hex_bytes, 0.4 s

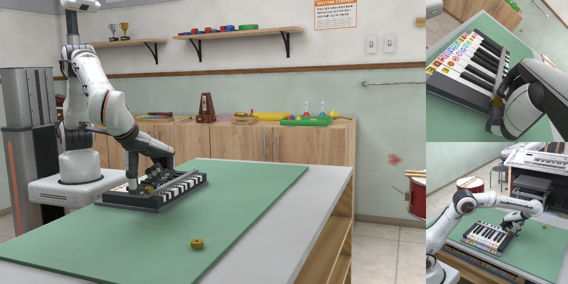R -190 327 1109, 3 100 4, 54 -5 84, 15, tips 24 40 154, 25 93 157, 9 62 106, -14 57 94, -30 56 84. Base. Camera 387, -1 17 99, 100 4 0

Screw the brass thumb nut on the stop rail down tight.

8007F9816800800800E32800800800800800800800800800800800800800800800800800800
